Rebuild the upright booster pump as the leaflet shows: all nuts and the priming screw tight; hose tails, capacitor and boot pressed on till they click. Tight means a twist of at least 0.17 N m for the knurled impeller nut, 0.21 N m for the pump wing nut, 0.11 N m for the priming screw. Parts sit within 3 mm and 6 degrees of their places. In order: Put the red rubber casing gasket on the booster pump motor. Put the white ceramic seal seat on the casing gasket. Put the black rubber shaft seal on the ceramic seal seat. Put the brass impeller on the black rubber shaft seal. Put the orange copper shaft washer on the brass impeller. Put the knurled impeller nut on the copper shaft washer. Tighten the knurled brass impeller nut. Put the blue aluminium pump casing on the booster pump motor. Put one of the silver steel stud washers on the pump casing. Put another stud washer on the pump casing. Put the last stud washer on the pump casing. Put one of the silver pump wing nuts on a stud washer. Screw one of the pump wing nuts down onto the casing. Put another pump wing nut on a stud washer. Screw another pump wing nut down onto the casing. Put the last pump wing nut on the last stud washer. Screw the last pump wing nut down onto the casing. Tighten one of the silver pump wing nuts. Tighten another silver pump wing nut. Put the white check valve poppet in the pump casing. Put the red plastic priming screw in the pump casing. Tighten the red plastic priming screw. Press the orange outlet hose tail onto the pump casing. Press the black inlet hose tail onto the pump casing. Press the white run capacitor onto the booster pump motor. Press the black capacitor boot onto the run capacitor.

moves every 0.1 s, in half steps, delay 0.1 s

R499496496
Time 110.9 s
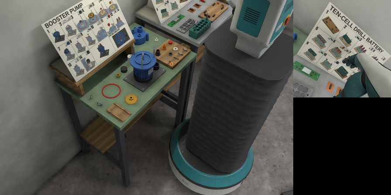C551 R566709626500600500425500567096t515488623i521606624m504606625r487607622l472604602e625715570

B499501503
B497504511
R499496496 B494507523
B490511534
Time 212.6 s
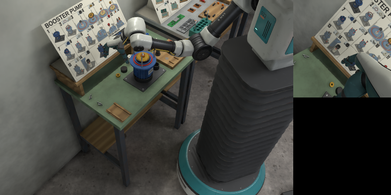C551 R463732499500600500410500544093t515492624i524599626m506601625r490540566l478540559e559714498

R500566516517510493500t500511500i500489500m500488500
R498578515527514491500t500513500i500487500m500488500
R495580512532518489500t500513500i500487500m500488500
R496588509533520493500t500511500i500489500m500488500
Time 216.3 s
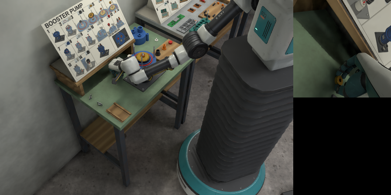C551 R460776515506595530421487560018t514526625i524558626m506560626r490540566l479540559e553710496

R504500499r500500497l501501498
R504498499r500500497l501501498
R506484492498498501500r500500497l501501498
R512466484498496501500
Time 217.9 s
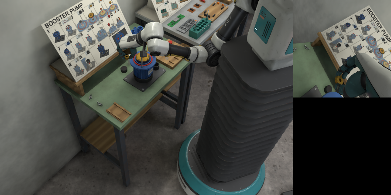C551 R477728502488597522403484517016t514528625i524558626m506560625r490543556l478542551e576723497

R581494549509474496500i498490497
R551534553509478496500
R524554543507486496500
R509546527503492497500t502509498i498492497m500499500
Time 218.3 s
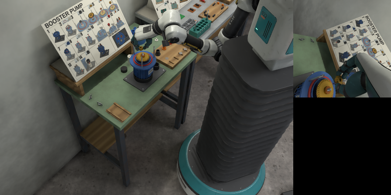C551 R492725511485596525401485498015t513529625i524558626m506559624r490543556l478542551e588726512

R503524510502496499500
hold
Rt503509498
hold
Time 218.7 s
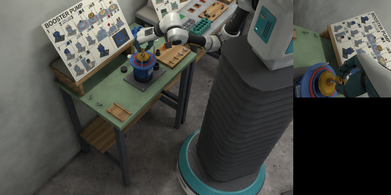C551 R494732515485595527401486494015t513529625i524559626m506559624r490543556l478542551e592726519

hold
hold
hold
R499498498
hold
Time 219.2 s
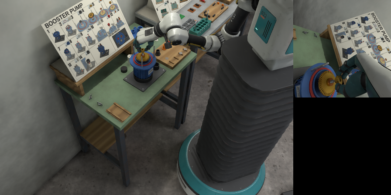C551 R493732515485595527401486494015t513528625i524559626m506559624r490543556l478542551e592726519

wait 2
R501500498
R501504496
R503508495
R503508495
R501510498
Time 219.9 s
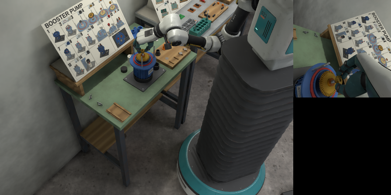C551 R493733514485595527401486494015t513529625i524559626m506559624r490543556l478542551e593726519

R499510498
R499508498
R499504498m501501500r500500501
R500504500t502511497i499491497m501500501
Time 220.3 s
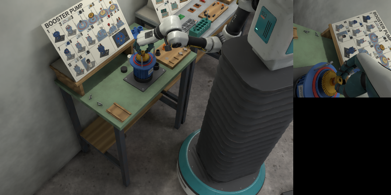C551 R494735514485595527401486494016t514528625i524558626m506559624r490543556l478542551e594727519

Rt502510498m500500501
R499498498500500500500t503511497i498491497m500499500r500500499
Rt503511497m500498499
hold
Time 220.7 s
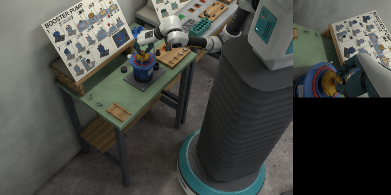C551 R494735514484595527401486494015t513529624i525558626m506560625r490543556l478542551e594727519

Rt504511497
Rm500499500
hold
Rt503510498
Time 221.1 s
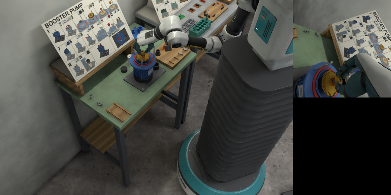C551 R494735514484595527401486494015t513529624i524558626m506559625r490543556l478542551e594727519

Rt501505499i499496499
Rt500499500i500501500m500501500
Rt500497500i500503500m500503500
R502498499t500496500i500504500m500505500
Rt501495500i500511499m500507500r500499502l500499501
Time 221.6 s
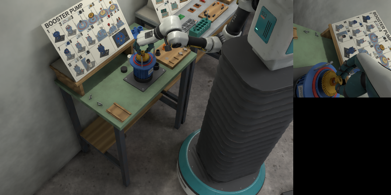C551 R493735514485595527401486494018t513527624i524560626m506560625r490543556l478542551e594727519

Rt502497500i499508499r500498506l501498505
Rt502501500i499505499r500499504l500499504
R499498498499500498500t501503500m500502501r500497504l500499503
R499498498497484495500t501503500i500499500r500498504l500500502
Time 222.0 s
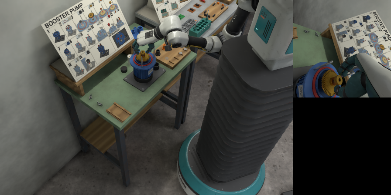C551 R494735515485595527401486494030t514523624i524569625m506567625r490541560l479540555e594727519

R498496501491464488500
R501498502487448483500l500500502
R501500504485444481500r500501502
R501502504484442479500l500500502
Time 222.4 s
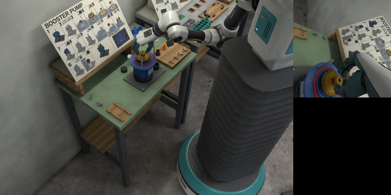C551 R493735514487597520403492476028t515525624i524568625m506568625r490539564l478540557e592723534

R502502501484442479500
R500500500482442480500
R500500500482444480500
R498496501486458485500l501499501
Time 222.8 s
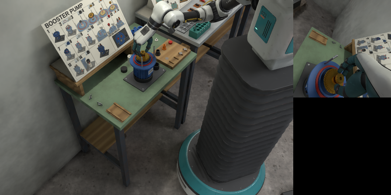C551 R494736515495600507419500442027t515526624i524568625m506568625r490540566l478540559e585706561

hold
hold
hold
hold
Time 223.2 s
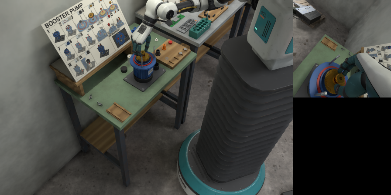C551 R494736515501600500431501428027t515526624i524568625m506568625r490540566l479539560e581698567

R518496481501500502500
R531496469
R529496486
R513496517
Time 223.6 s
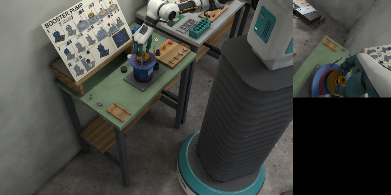C551 R497736513500600500431500428027t515526624i524568625m506568625r490540566l479539560e583699567

R488498540
R466500544
R452500531m499493498
R452500513m499492498
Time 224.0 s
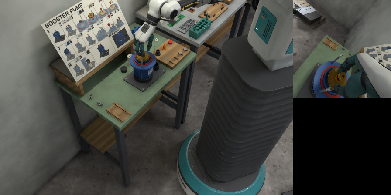C551 R496736517500600500431500427032t515526624i525571626m507574627r490540566l479539560e582691573

R467498484i498493499m500498499
R488496462
R514496451i500499500m500501500
R535496453i501501500
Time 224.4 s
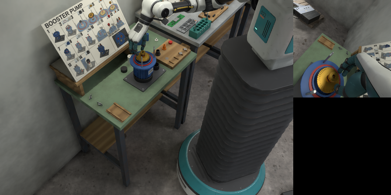C551 R489736516500600500431500428026t515526624i523567625m506567625r490540566l479539560e578700564

R548498469
R550498485t509506500i500501500
R532498512t507508499
R513498532t501502500
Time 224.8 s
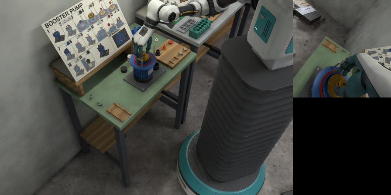C551 R496736511500600500431500428029t514524625i524568625m506568625r490540566l479539560e582702564

R486498543
R468498544
R454500531m499493499
R452500513m499492499
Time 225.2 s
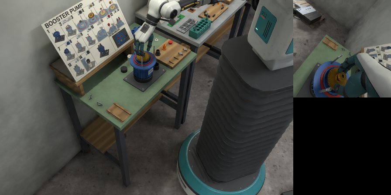C551 R496736517500600500431500427031t516526624i524571626m507574626r490540566l479539560e582691573

R467500484i499493499m500498500
R488496462
R515496448i500499500m500501500
R535496452i500501500m500501500
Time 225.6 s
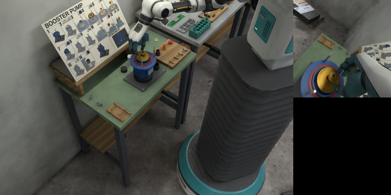C551 R489736518500600500431500428026t516526625i524568625m506567625r490540566l479539560e578700564

R548498469
R550498487t509507500
R534498512t507509499
R514498531t501502499
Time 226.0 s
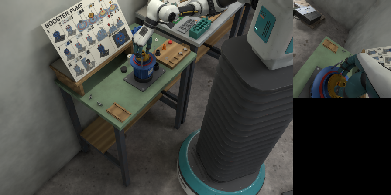C551 R496736511500600500431500428029t515524625i524568625m506568625r490540566l479539560e582702564

R486498543t499500500
R466498544
R452500531t499499500m499493498
R452500513m499492498
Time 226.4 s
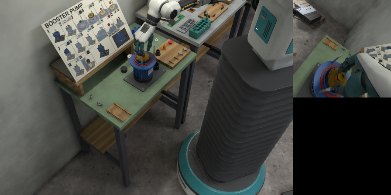C551 R496736517500600500431500427031t515526624i525571626m507574627r490540566l479539560e582691573

R469500483i498493499m500498499
R489496459i499497500
R515496448i500499500m500501500
R533496454
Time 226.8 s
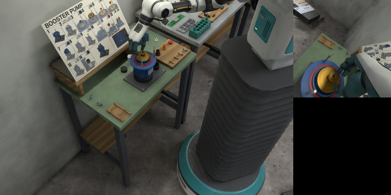C551 R489736516500600500431500428026t515526624i523567625m506567625r490540566l479539560e578700564

R548498469i500501500
R548496487t509507500
R534498512t507509500
R513498532t502502500
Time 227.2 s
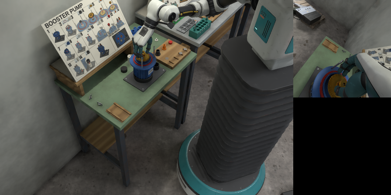C551 R496736511500600500431500428028t514524624i523568625m506567625r490540566l479539560e582702564

R486498543t499500500
R466498544m500499500
R452500531m499493499
R454500512m500492499
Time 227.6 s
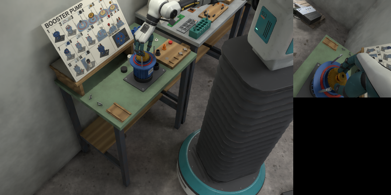C551 R496736517500600500431500427031t516526624i524571626m507573626r490540566l479539560e582691573

R469500483i499493499m500498500
R490498461i500497500
R513496449i500499500m500501500
R533496454i500501500m500501500
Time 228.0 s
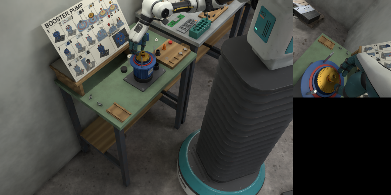C551 R489736516500600500431500428026t515526624i524567625m506567625r490540566l479539560e578700564

R546496469
R550496485t509507500
R534496512t507508499
R514500531t502502500
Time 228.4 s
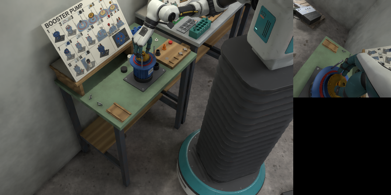C551 R496736511500600500431500428028t514524625i524568625m506568625r490540566l479539560e582702564

R486500543t499500500
R466500544
R452500531m499493498
R452500513m499492498
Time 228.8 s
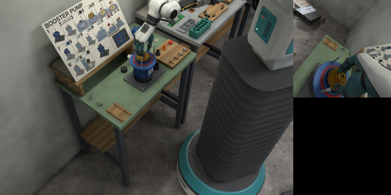C551 R496736517500600500431500427031t516526624i524571626m507574627r490540566l479539560e582691572

R469498483t500499500i499493499m500498499
R488496462i500497500m500501500
R516496450i500499500
R533496454i500501500
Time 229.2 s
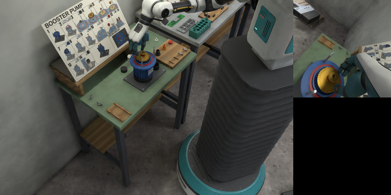C551 R489736516500600500431500428026t515526624i524567625m506567625r490540566l479539560e578700564

R548498469
R548498485t508507500
R534498512t506509499
R513498532t501503500
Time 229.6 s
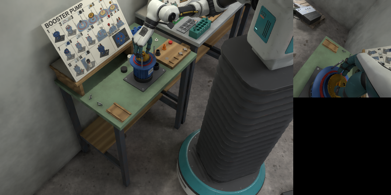C551 R496736511500600500431500428029t514524625i524568625m506568625r490540566l479539560e583702564

R486498543t499500500
R466498542
R454500531m499493499
R454500512m499493499
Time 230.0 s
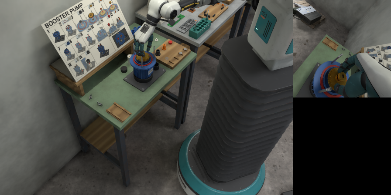C551 R497736516500600500431500427030t515527624i524568625m507574626r490540566l479539560e582691572

R469500483i498494499m500498500
R488496462i499497500
R516496450i500499500m500501500
R531496453m500501500
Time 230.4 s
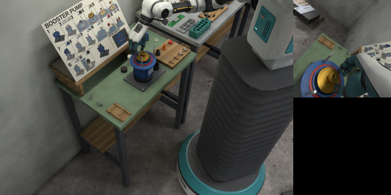C551 R489737516500600500431500428026t515526624i523567625m506567625r490540566l479539560e578700564

R531498467
R517496479t509506500i500501500
Rt509510499
Rt507510499
